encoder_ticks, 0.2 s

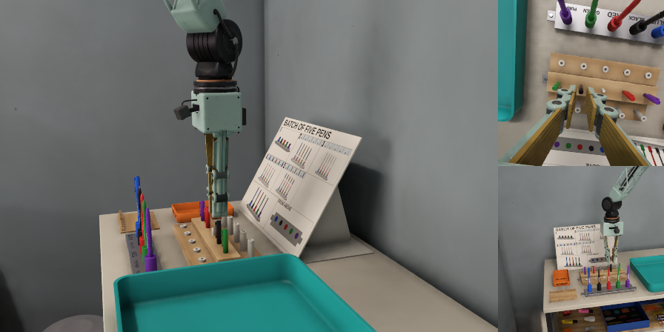R joints 53 45 97 1 38 36, 522 -653 925, 0 1 -100, 100 1 0, 19. Torso joints 152. Camera -449 -431 1223, 94 -28 -21, -29 -96 -1
2653,2563,3147,2054,2484,2453,19,152

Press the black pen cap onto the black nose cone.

2651,2566,3147,2050,2480,2458,19,152
